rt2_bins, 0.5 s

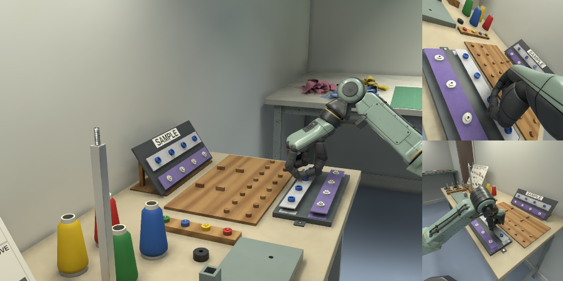R 567 -79 829, 1 0 -100, 87 49 1, 0, tips 21 46 126, 26 61 127, 8 54 77, -14 51 69. Camera 345 1061 1272, 38 -88 -28, -92 -39 -1

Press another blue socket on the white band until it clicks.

0 128 138 148 128 128 128 255 128 128 128 128 128 128 128 128 127 128 128 127
